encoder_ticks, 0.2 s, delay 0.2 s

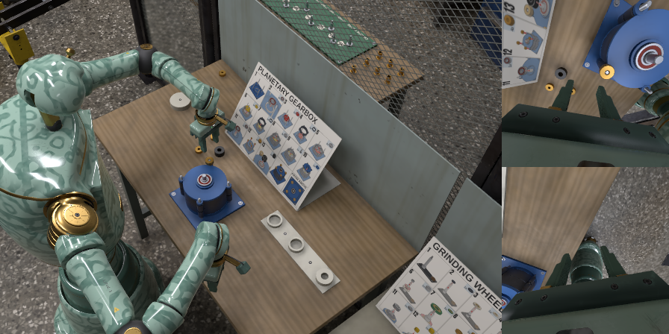R joints 71 76 -68 126 120 -111 -66, 369 -342 173, 1 1 -100, -50 -87 -1, 55. L joints 77 33 -75 103 117 -121 -130, 461 135 149, 0 0 -100, -85 -52 0, 43. Torso joints 350. Base. Camera 281 -987 1511, 16 58 -80, 96 -28 0
2860,2918,1273,3482,3412,787,1301,55,2927,2422,1194,3220,3378,671,569,43,350,0,0,2048

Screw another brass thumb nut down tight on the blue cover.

2858,2917,1272,3481,3410,789,1301,55,2906,2496,1170,3194,3312,762,867,43,351,0,0,2048
